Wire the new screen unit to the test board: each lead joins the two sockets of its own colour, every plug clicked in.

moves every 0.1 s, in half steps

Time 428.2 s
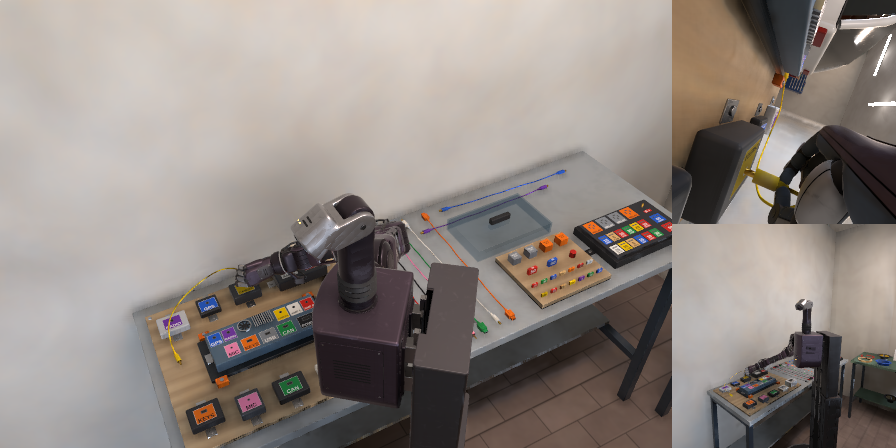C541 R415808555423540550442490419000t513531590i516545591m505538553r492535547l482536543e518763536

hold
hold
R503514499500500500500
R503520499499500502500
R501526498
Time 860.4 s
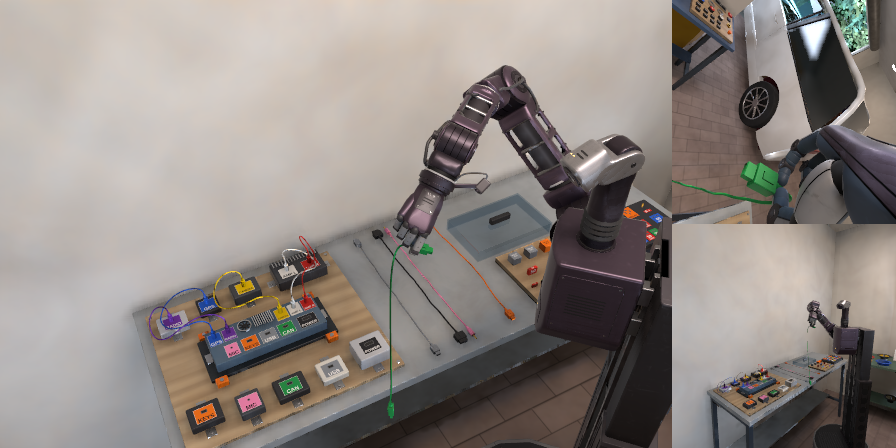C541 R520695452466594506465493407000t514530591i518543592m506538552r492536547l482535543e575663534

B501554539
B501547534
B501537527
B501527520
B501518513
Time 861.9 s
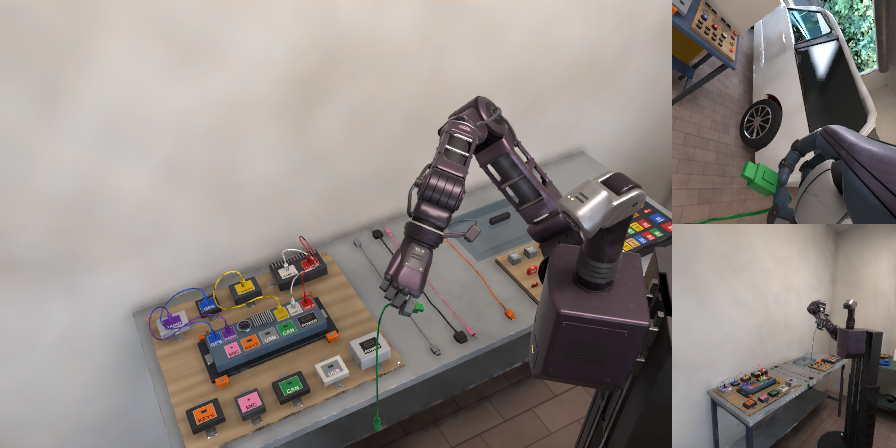C541 R513695422465594502475493403000t514530591i518543592m506538552r492536547l482535543e557663505

R489496560500508500500
R485492592500512500500
R484490608500516500500e534520570
R483490612500516500500e541520568
R482490614502516501500
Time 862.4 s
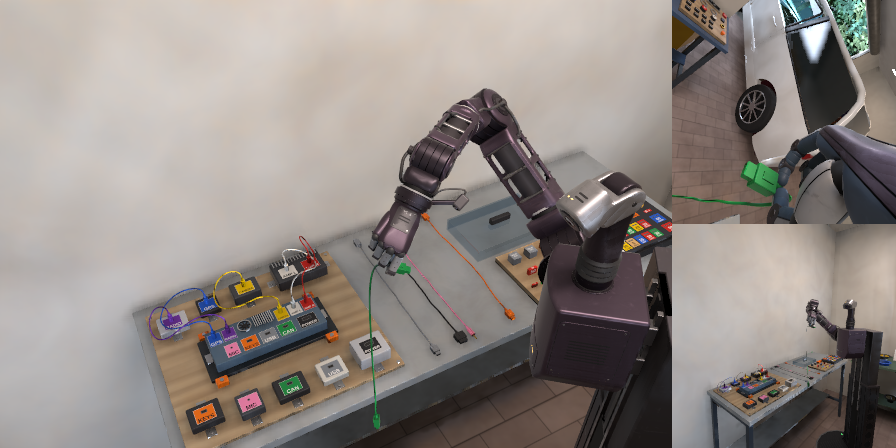C541 R510693443466594505466492406000t514530591i518543592m506538552r492536547l482535543e563667519

R480488613502516501500t502509496i499493496
R480488615502516501500t502508496i499494496
R480490615501516498500t502509495i499492495e537526548
R480490613501516498500t502510494i500491494
R482488614502518501500t502511494i501490493
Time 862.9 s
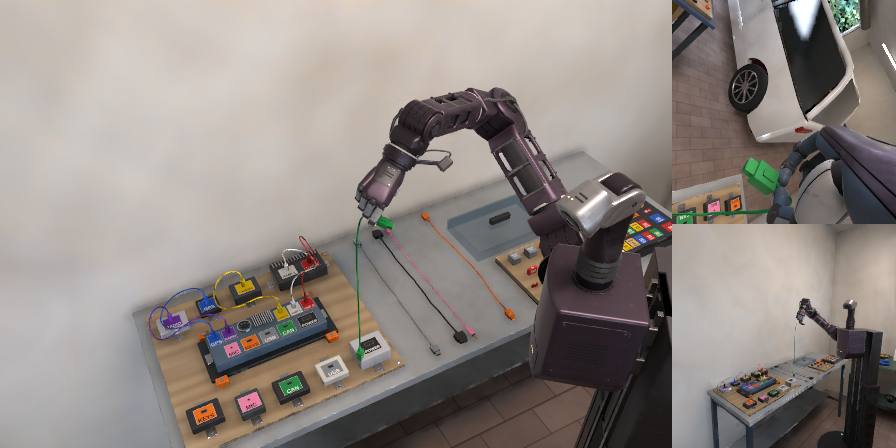C541 R505690474467594510452493412000t514531591i517543592m506538552r492536547l482535543e572674532

R482488614502518501500t502513493i501489492
R480488613502516501500t502514492i502488491
R480490613500516500500t502512494i502489493e522516522
R481490612502516501500t502513493i502488492
R482490608502516501500e518504510
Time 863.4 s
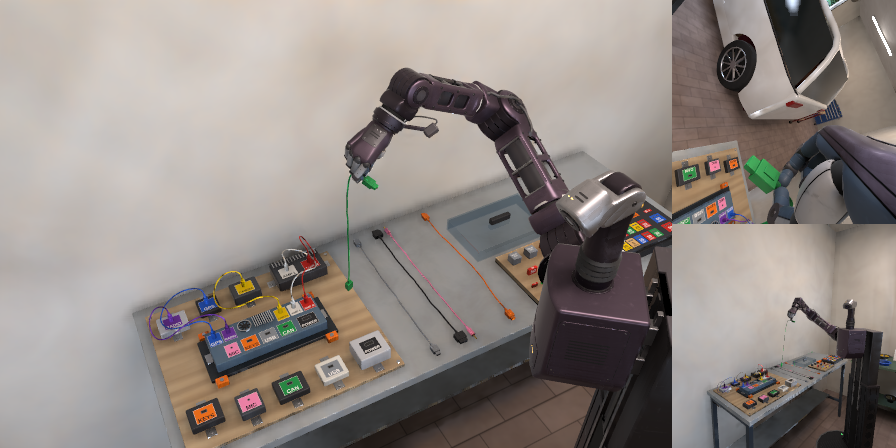C541 R500687503468594515441493420000t514531591i516544592m506538552r492536547l482535543e578680539

R484492594502514501500t503513492i503488491e513498504
R487492574502512501500e510496501
R493494542
R498498514t502510495i502491494
Rt501507497i501494496
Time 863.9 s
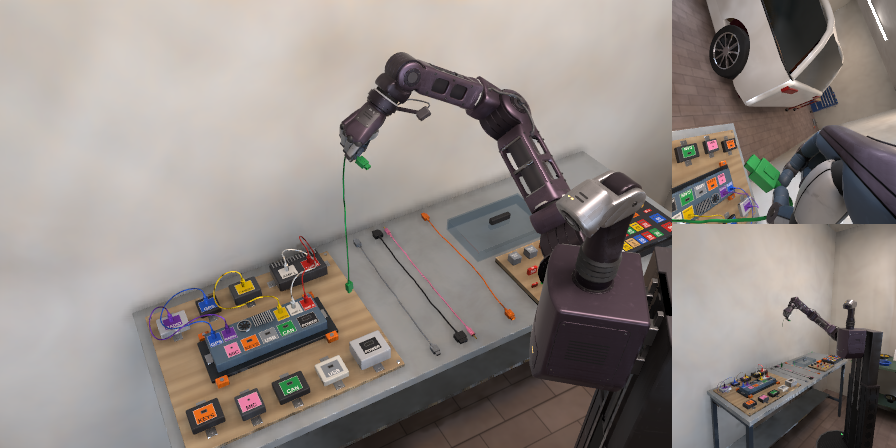C541 R498686516469594517436493424000t514531591i516544592m506538552r492536547l482535543e580680539

hold
hold
hold
hold
R499500496
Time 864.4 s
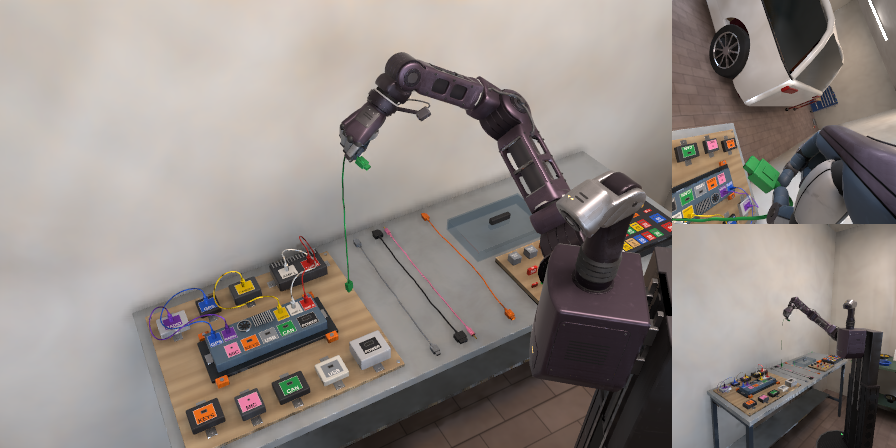C541 R498686516469594517436493424000t514531591i516544592m506538552r492536547l482535543e580680539

hold
hold
R501500496
hold
hold
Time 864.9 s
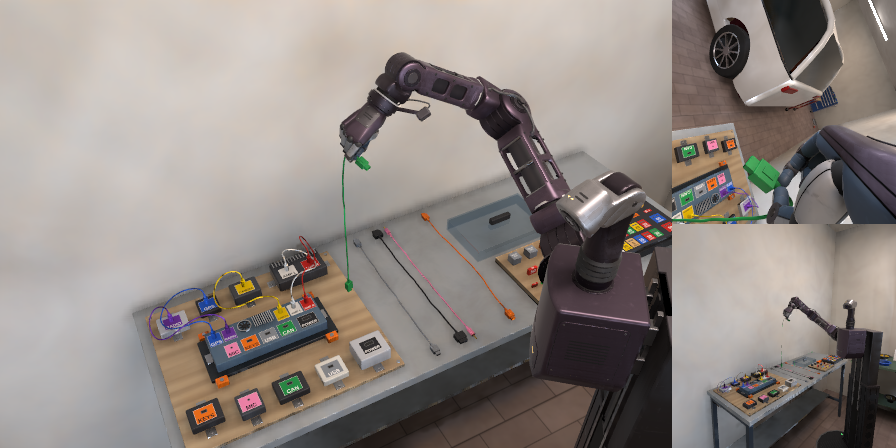C541 R498686516469594517436493424000t514531591i516544592m506538552r492536547l482535543e580679539

hold
hold
hold
hold
hold
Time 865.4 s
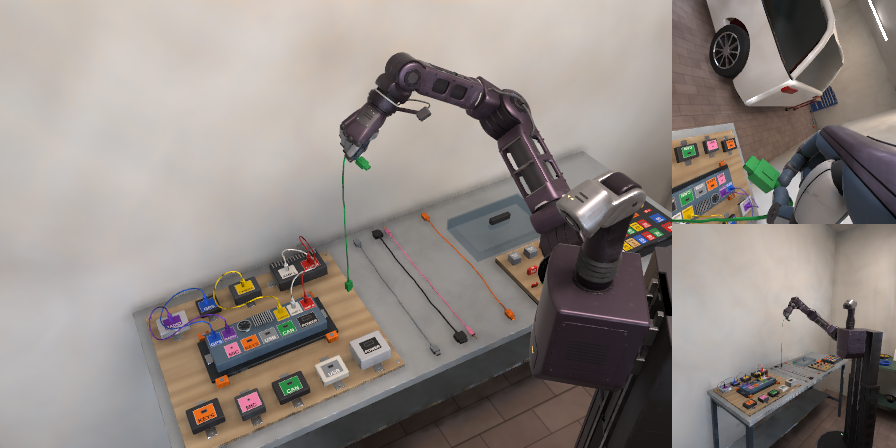C541 R498686516469594517436493424000t514531591i516544592m506538552r492536547l482535543e580679539

hold
hold
hold
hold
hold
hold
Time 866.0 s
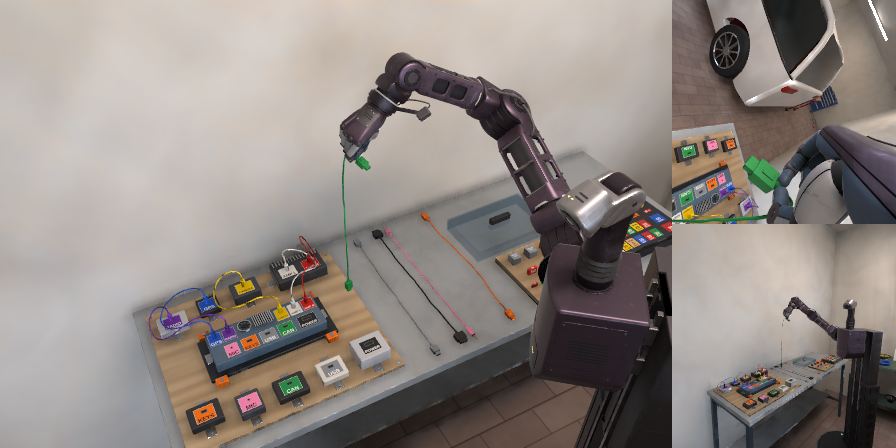C541 R498686516469594517436493424000t514531591i516544592m506538552r492536547l482535543e580679539

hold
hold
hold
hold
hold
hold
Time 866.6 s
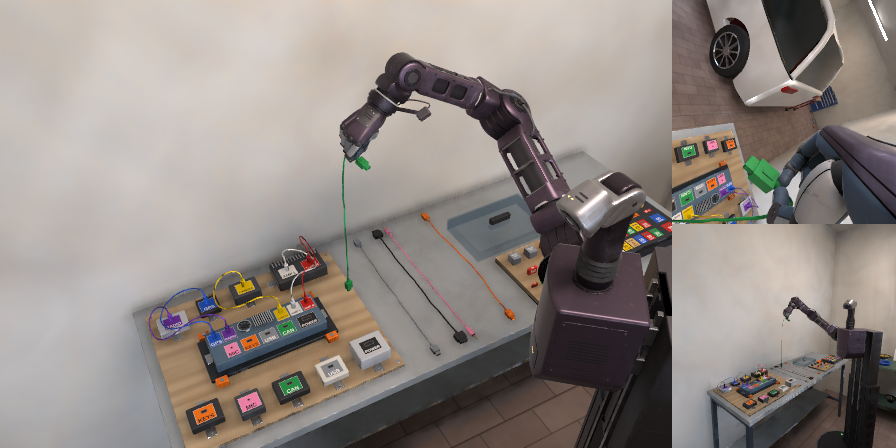C541 R498686516469594517436493424000t514531591i516544592m506538552r492536547l482535543e580679539

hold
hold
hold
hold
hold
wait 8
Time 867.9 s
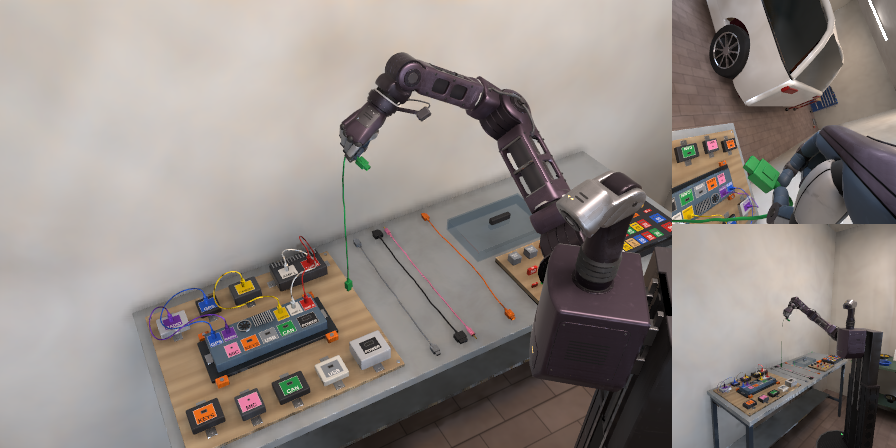C541 R498686516469594517436493424000t514531591i516544593m506538552r492536547l482535543e580679539

R508514501
R514532502
R510562503
R499586502
R498598499e519542525
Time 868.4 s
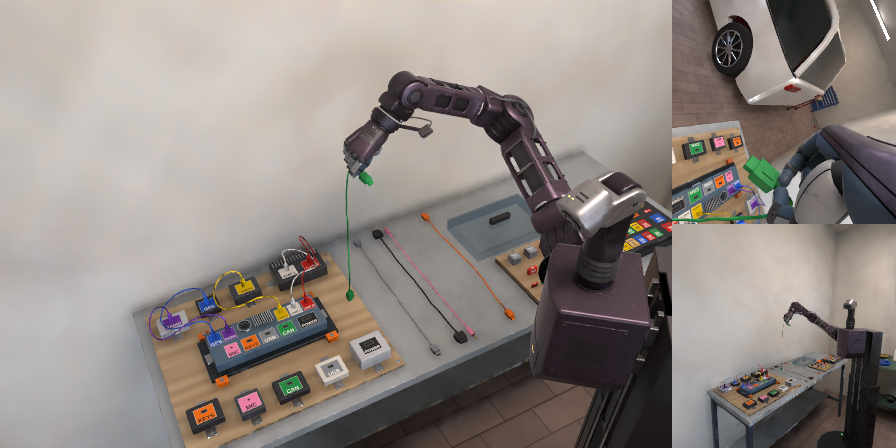C541 R499699517469594517436493424000t514531591i516544593m506538552r492536547l482535543e583685544

R505600497e526540525
R511600499
R513594506
R510576526
R510550547
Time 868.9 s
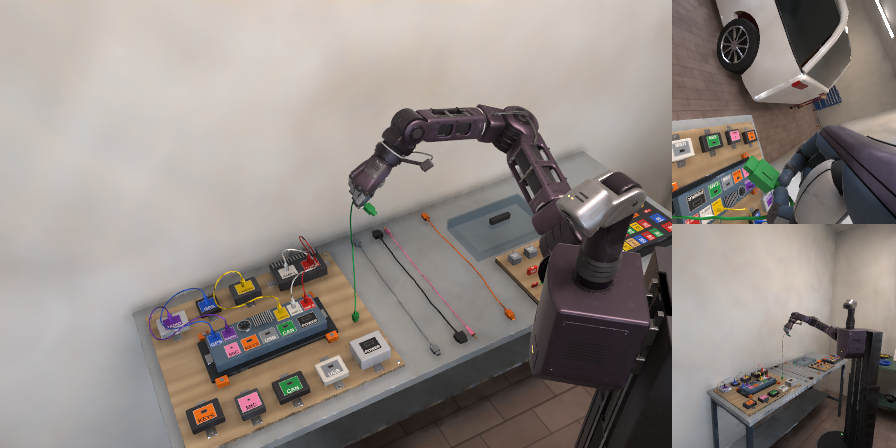C541 R502720520469594517436493424000t514531591i516544593m506538552r492536547l482535543e589696549

R512536561501502503500
R513532565505504504500
R515536566511508510500
R515540564518512514500
R516544566522516517500
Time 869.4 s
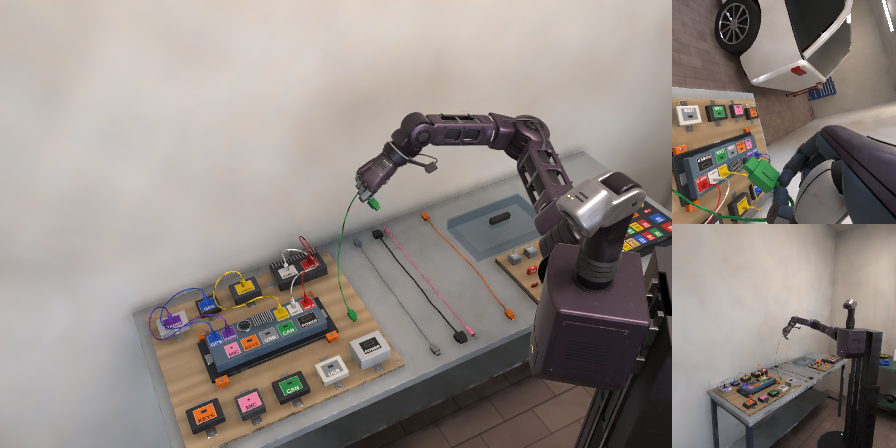C541 R505729537464589527432494427000t514531591i516544593m506538552r492536547l482535543e597704552

R515542570522516517500
R515540578522516517500
R515538583522514517500
R517538585522514517500
R517540585520514517500
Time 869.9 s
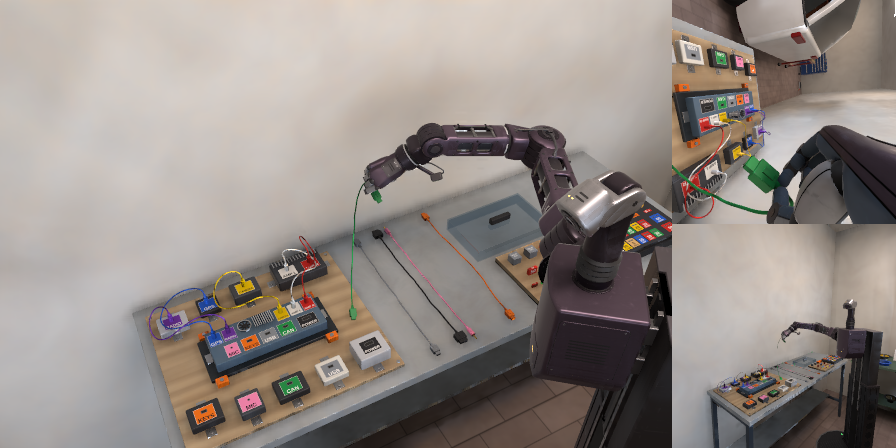C541 R509739558456577547423496436000t514531591i516544593m506538552r492536547l482535543e609712553

R517552579520514517500
R513566569520514517500
R509584557520514517500
R500594540520514515500i501492495
R480584504517510512500t502509495i502491494
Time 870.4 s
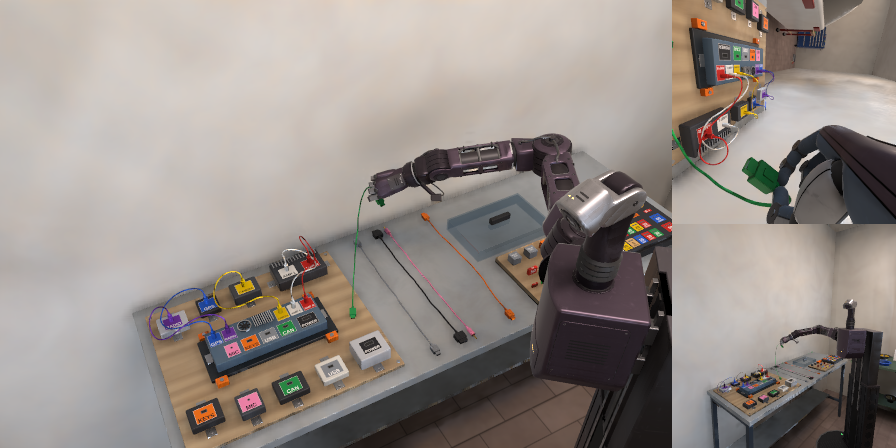C541 R511757574454561564417495445000t514531591i520543592m506538552r492536547l482535543e615718553

R461568473514506509500t502510495i500490494
R443552448510504509500t502512493i498490493
R429540433508506509500t502508495i501492495
R418530421506506506500t502507497i501494496
R414526414506504506500
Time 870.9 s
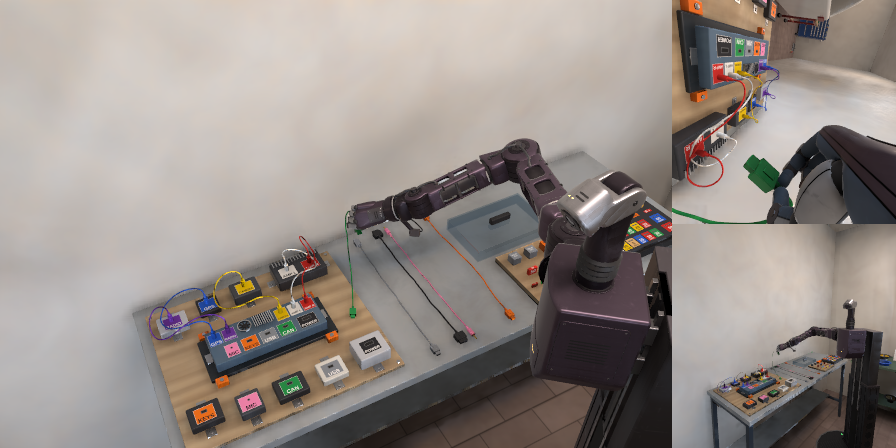C541 R495768560453554570415494448000t514531591i517544592m506538552r492536547l482535543e598721553

R414526414506504506500
R414528414506504506500t501507496
R416526416506504506500e391526465
R418528417507504504500t501508496i499492495
R416526414507504504500t501507496i498494496
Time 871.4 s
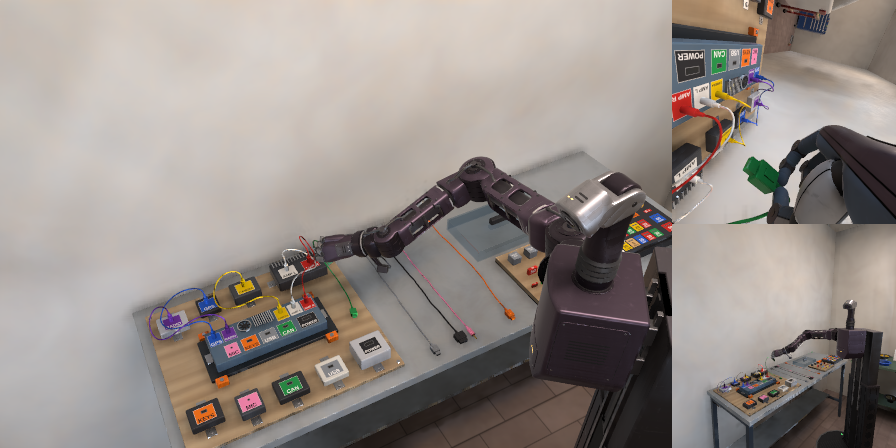C541 R474774540454548575413493451000t514531591i517544593m506538552r492536547l482535543e573727547

R416528414505504504500t501508496i499493495
R418526417504504506500t502509495i502492494
R418526417506504506500t502510495i502490494e410532421
R421534420506502506500t502511494i502489493e415536412
R427546426505502504500t502513493i502488492e427540407
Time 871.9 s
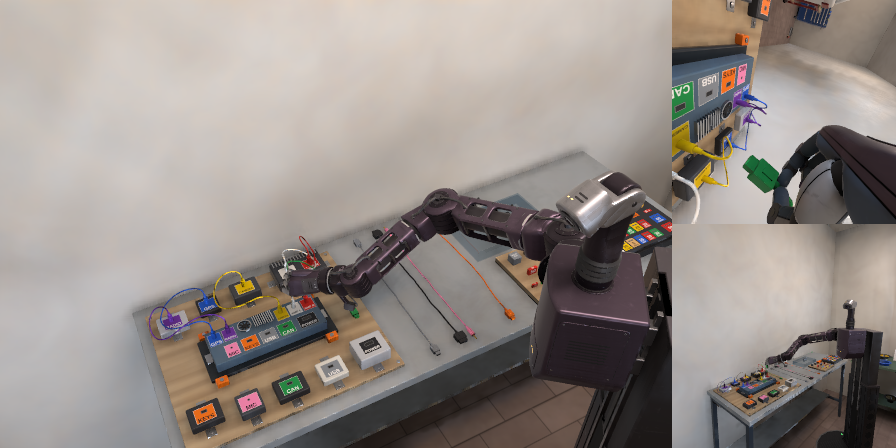C541 R453782520454542578412491453000t514531591i516544593m506538552r492536547l482535543e550736529

R445560442503502503500t502514492i502487490e449548416
R471566467e470548436
R491560489e491536463
R500534500t503512493i502489492
R502512501t502508496i501492495
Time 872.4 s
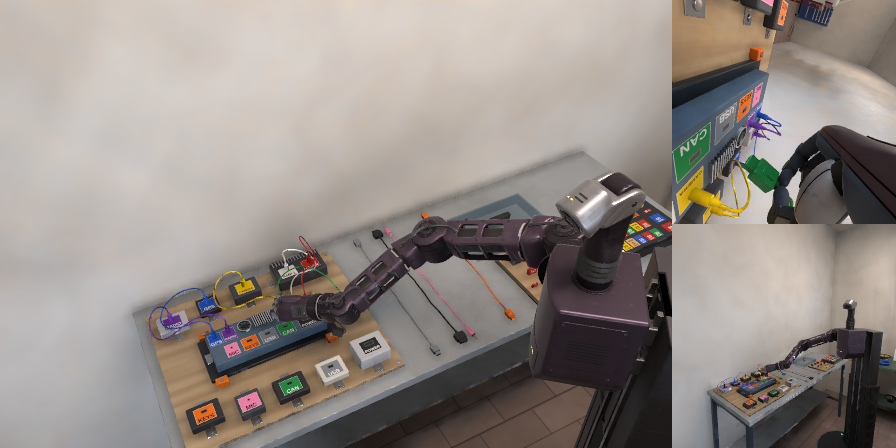C541 R448794515454541579412491454000t514531591i516544593m506538552r492536547l482535543e542745515

Rt502507497i501493496
R503500499
hold
Rt501507496i501493495
hold
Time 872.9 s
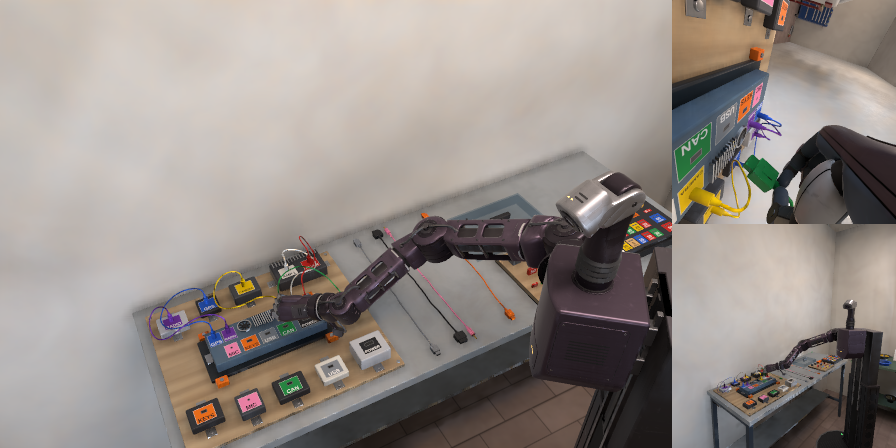C541 R448794515454541579412491454000t514531591i516544593m506538552r492536547l482535543e543745515

hold
R496522507504502493500
R491542514508502488500
R491554516509502484500
R491550514507502485500t502508496i502492495
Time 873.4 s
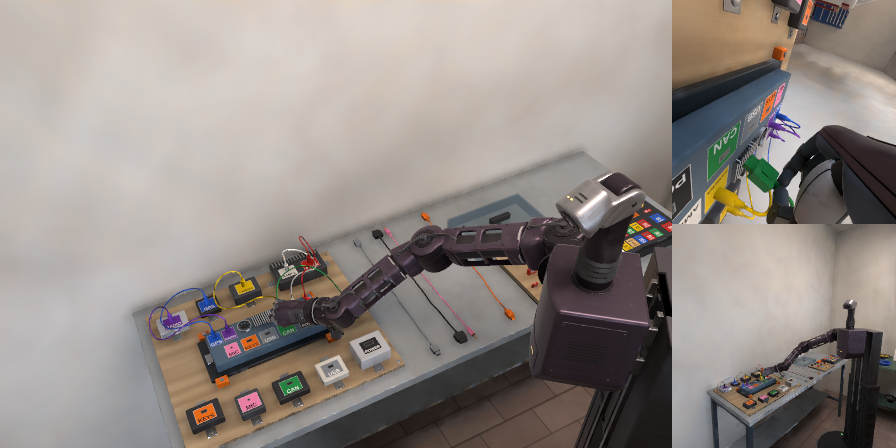C541 R446801518459541581411500455000t514531591i516544593m506538552r492536547l482535543e541748510

R495532509505502491500t502510495i502491494
Rt501511494i502490493
Rt501510495i502491494
Rt501507496i501493495
hold
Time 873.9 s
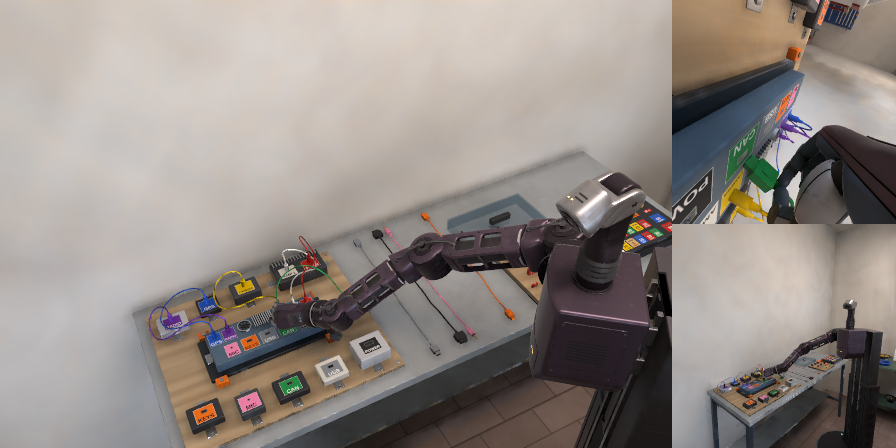C541 R446804519460541582411503455000t514531591i516544593m506538552r492536547l482535543e540750506

hold
hold
R502500501
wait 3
R503504499
R503508497499502502500
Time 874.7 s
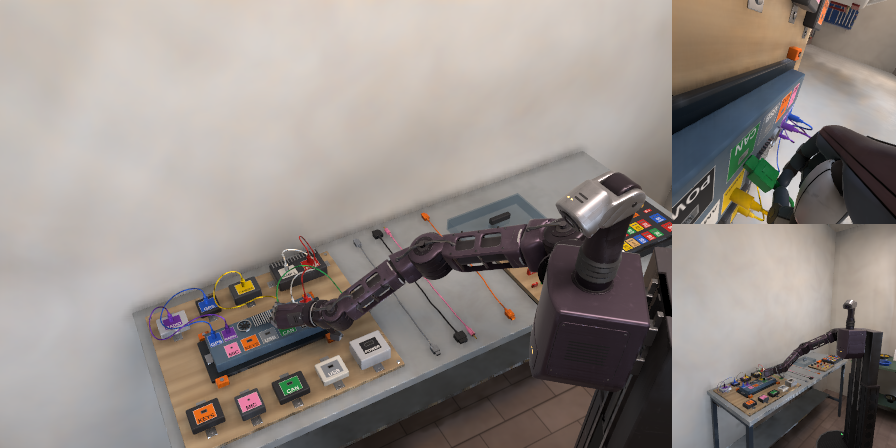C541 R446805519460541582410503455000t514531591i516544592m506538552r492536547l482535543e540750507

R504510495
R502508492
R505504491
R506502489
R506502487t502508496i502492495
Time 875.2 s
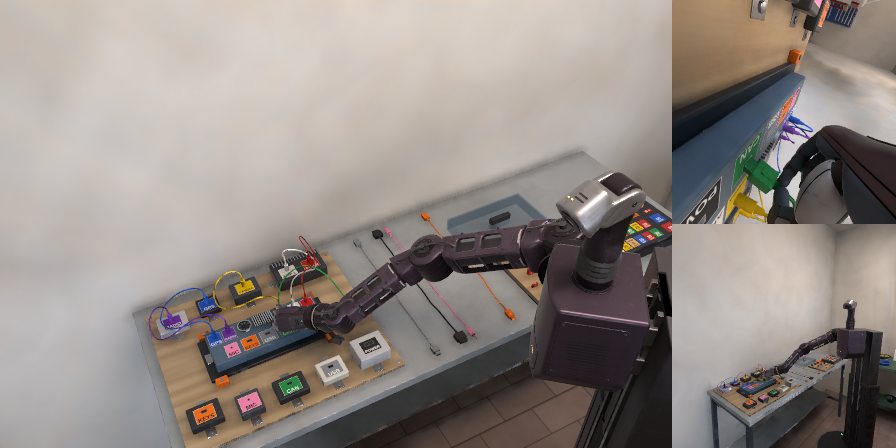C541 R447806517461540583410502456000t514531591i516544593m506538552r492536547l482535543e540751506

R506502487t502509496i502491494
R508504488t502510495i502490493
R506506489t502511494i502489492
R504506493t503513493i503488491
Rt503514492i503486490
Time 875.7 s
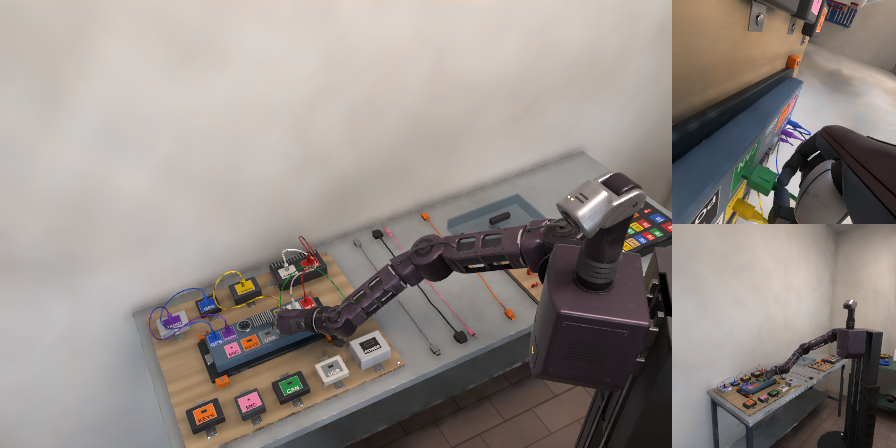C541 R448806515460540583410502456000t513531591i516545593m506538552r492536547l482535543e541751506

hold
hold
hold
hold
R503508497499500502500
R505514497500498506500
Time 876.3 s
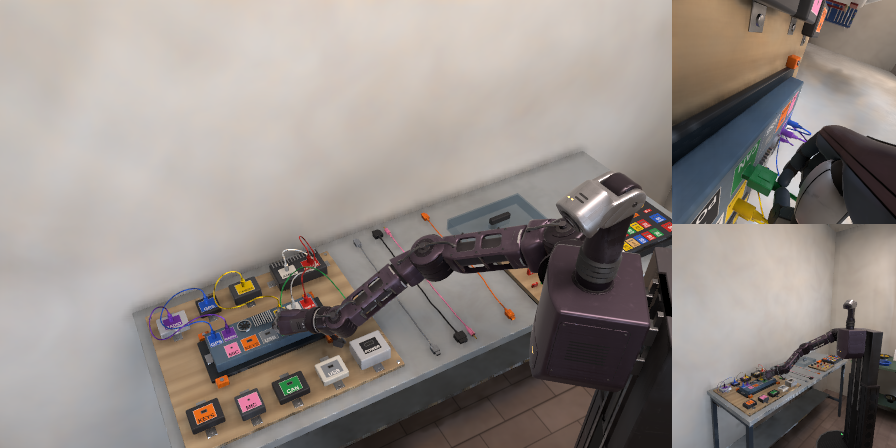C541 R448806515460540583410501456000t513531591i516545593m506538552r492536547l482535543e541752506

R505518497
R504520499499500502500
R502518501
R502516501
hold
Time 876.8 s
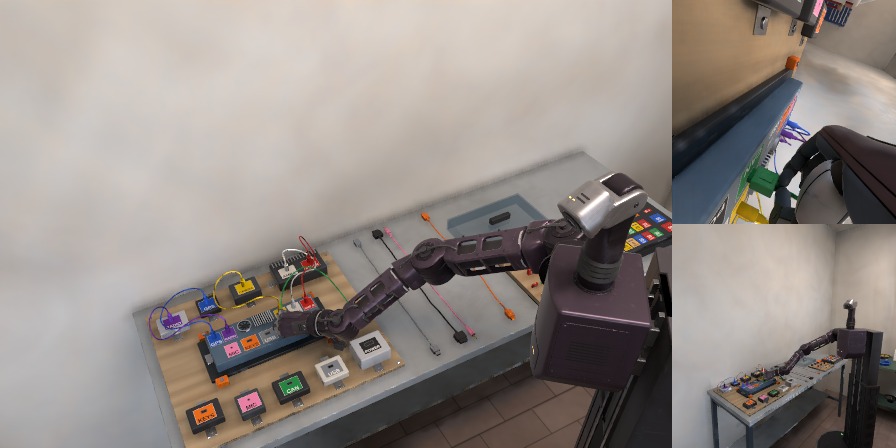C541 R448807515459539582410498456000t512531591i515545593m506538552r492536547l482535543e541753505

hold
hold
hold
hold
hold
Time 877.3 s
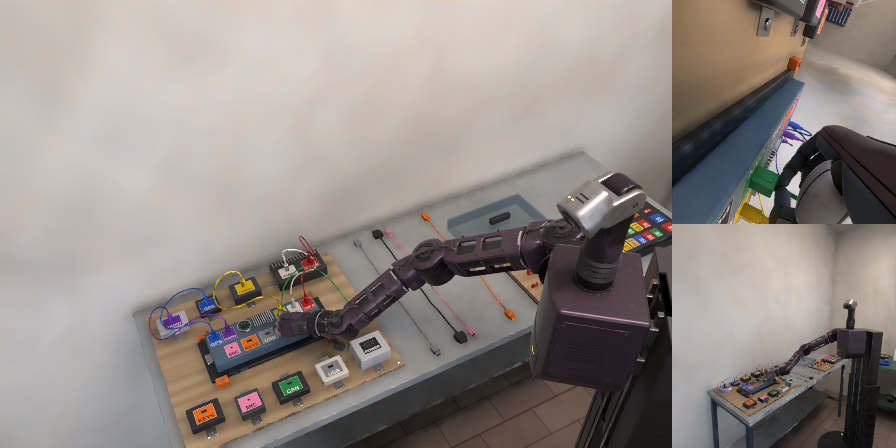C541 R448808515459539582410499456000t512531591i515545593m506538552r492536547l482535543e541754505

R502512501497500501500
R502518501496500501500
R502518501496500501500
hold
R502518501
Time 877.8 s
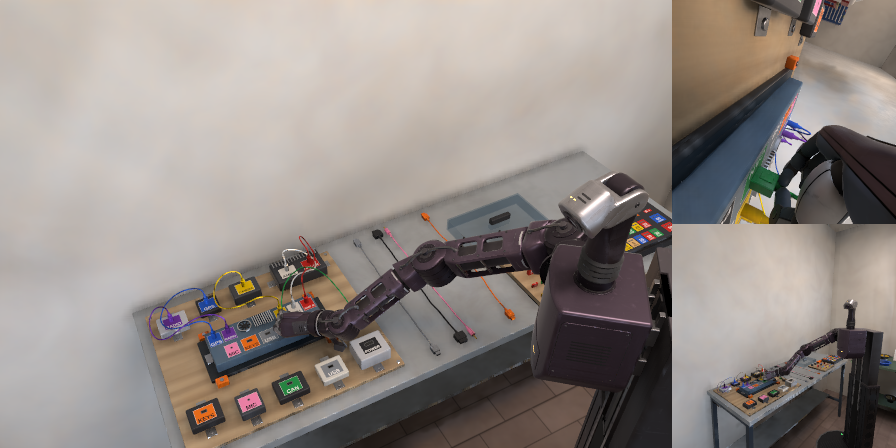C541 R448808515458540582410496456000t512531591i515545593m506538552r492536547l482535543e541754504

hold
hold
R502512501
R502506501
R502498501
R502492501
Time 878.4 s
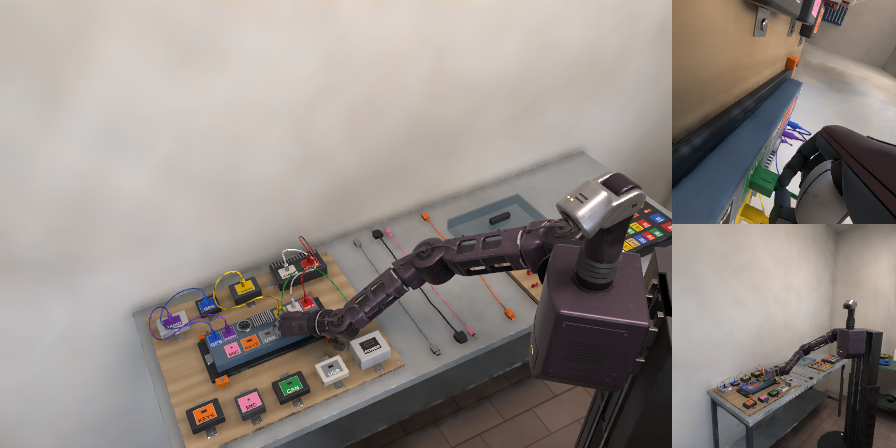C541 R448808515459541581410497456000t513531591i515545593m506538552r492536547l482535543e542754506

hold
Rt503512493i503487491
Rt502513492i503486490
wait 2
Rt502512493i503488491m500500501r500500501
R502498501t501506496i501496495m500499504r500498502l500500502
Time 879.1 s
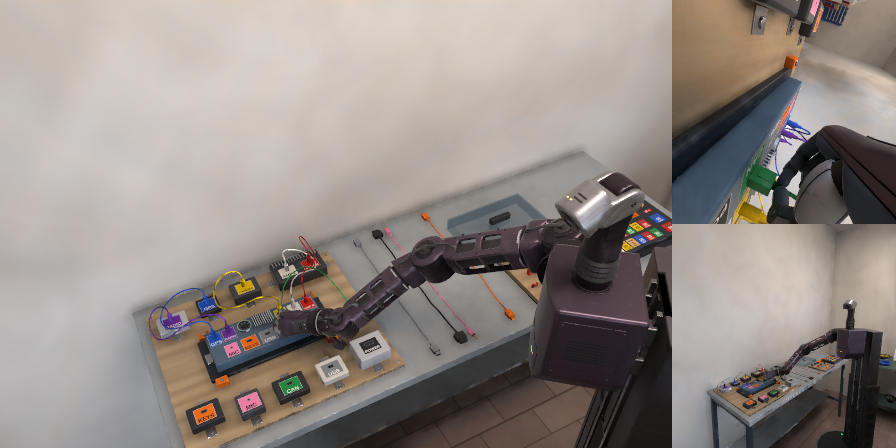C541 R448807515459541581410497456000t514531591i516545593m506538553r492536547l482535543e542753507

Rt501498499i500504498m499499505r500499504l501498506
Rt500495500i499507499m499499508r500499505l500499504
Ri499508500
Ri499505500m500500504l500500501
Rt500499500r500500502l500500501
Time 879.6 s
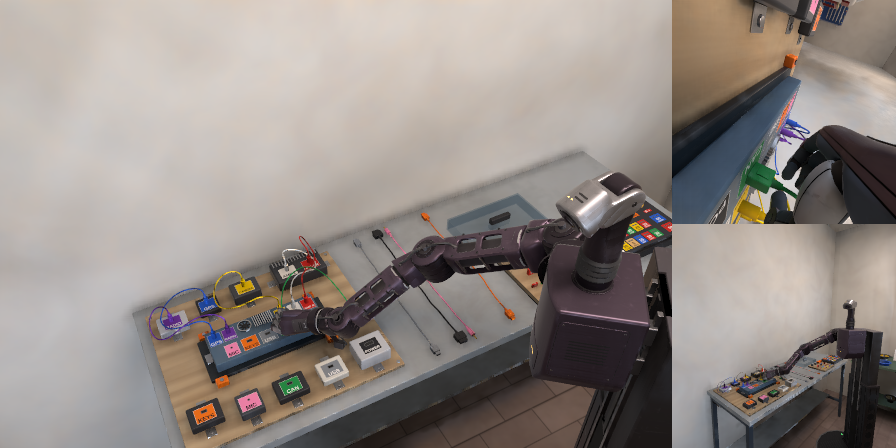C541 R448807515459541581410497456006t514526591i515553591m505536562r492534553l482534548e542753507

Rm500500501l500500501
Ri500499501r500500502l500500501
R506496489l500500501
R514488475i500499500e500488513
R517476466r500499501
R517464466
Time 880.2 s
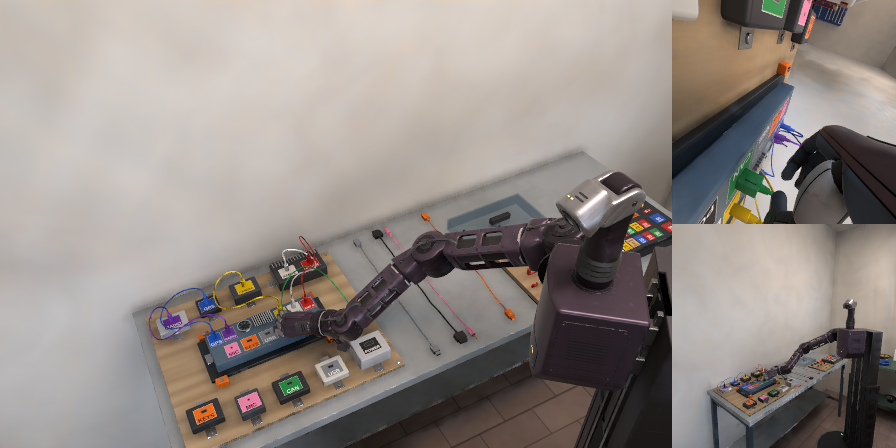C541 R451804511459541581410497456005t514526591i515552592m505536562r492534555l482534549e542751509

R512448475l501499501
R506428487
R503420497
R500426500e497454528
R500448500
